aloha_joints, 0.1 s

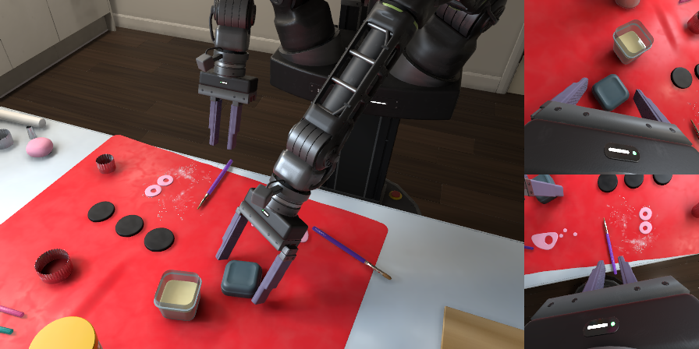R joints -61 16 -68 144 -20 8 13, 418 -226 86, 34 0 -94, 1 -100 0, 30. L joints -26 62 -12 82 -3 10 -11, 677 -72 22, 47 -29 -83, -53 -85 0, 101. Torso joints 505. Camera 1079 129 652, -69 -28 -67, -37 93 0
[-0.451, 1.089, -0.205, 1.429, -0.060, 0.177, -0.191, 0.92, -1.072, 0.287, -1.180, 2.511, -0.356, 0.146, 0.232, 0.27, 0.505]

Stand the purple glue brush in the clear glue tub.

[-0.465, 1.041, -0.210, 1.463, -0.061, 0.191, -0.187, 0.92, -0.904, 0.336, -1.030, 2.498, -0.324, 0.086, 0.203, 0.27, 0.505]
